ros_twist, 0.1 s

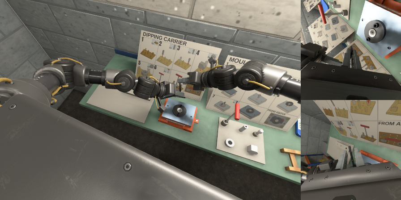R 577 73 186, 19 70 -68, 52 -66 -54, 23. L 524 59 150, 51 -66 -54, 2 64 -77, 5. Base. Head 25 58. Camera 113 30 730, 48 22 -85, 42 -91 0

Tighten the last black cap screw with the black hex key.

right_twist: {linear: {x: -0.001, y: -0.132, z: 0.024}, angular: {x: -0.07, y: 0.15, z: 0.08}}
right_gripper: {position: 0.029}
left_twist: {linear: {x: 0.000, y: 0.000, z: 0.000}, angular: {x: 0.00, y: 0.00, z: 0.00}}
left_gripper: {position: 0.000}
cmd_vel: {linear: {x: 0.000, y: 0.000}, angular: {z: 0.00}}
head: {pan: 0.00, tilt: 0.00}
